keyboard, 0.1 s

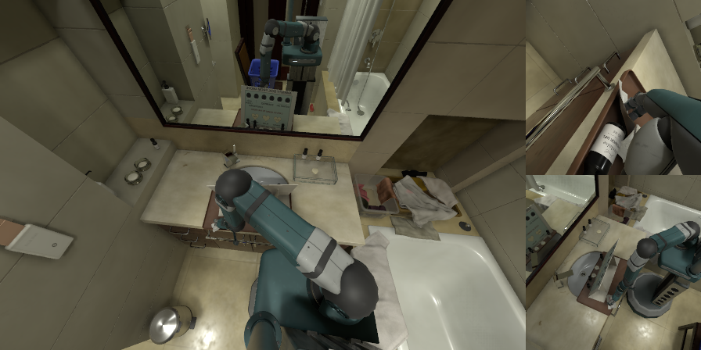R -184 957 331, 20 94 27, -97 15 21, 96, tips 15 -24 116, 18 124 112, -1 118 118. Base. Head 8 55. Camera 1754, 0 82 58, 100 0 0

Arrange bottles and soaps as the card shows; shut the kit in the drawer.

> r4 x1 thumb 0 1 0
